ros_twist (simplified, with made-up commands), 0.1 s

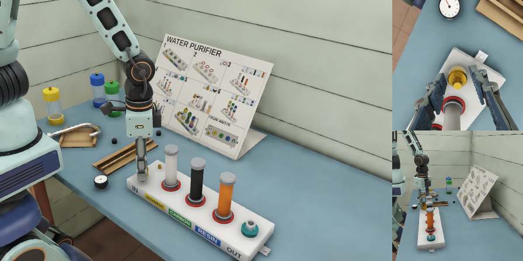R 246 -228 914, 0 0 -100, 69 72 0, 44. Base. Camera -239 -770 1471, 68 52 -52, 63 -78 4

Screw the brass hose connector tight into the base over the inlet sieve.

twist: {linear: {x: -0.005, y: -0.006, z: 0.000}, angular: {x: 0.06, y: -0.06, z: -0.03}}
gripper: {position: 0.020}
cmd_vel: {linear: {x: 0.000, y: 0.000}, angular: {z: 0.00}}
